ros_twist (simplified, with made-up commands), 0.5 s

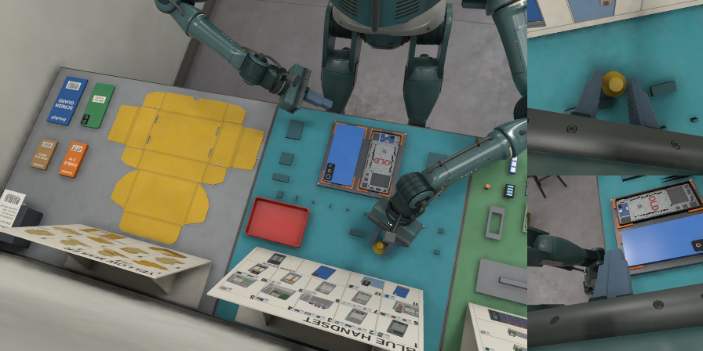R 280 -100 104, 4 82 -57, 100 -5 1, 0. L 599 91 26, 45 -24 -86, -47 -88 0, 30. Base. Camera 830 98 1178, -28 -27 -92, -24 95 -20

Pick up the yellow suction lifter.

right_twist: {linear: {x: 0.000, y: 0.000, z: 0.000}, angular: {x: 0.00, y: 0.00, z: 0.00}}
right_gripper: {position: 0.000}
left_twist: {linear: {x: -0.001, y: 0.001, z: 0.000}, angular: {x: 0.00, y: 0.02, z: 0.00}}
left_gripper: {position: 0.000}
cmd_vel: {linear: {x: 0.000, y: 0.000}, angular: {z: 0.000}}
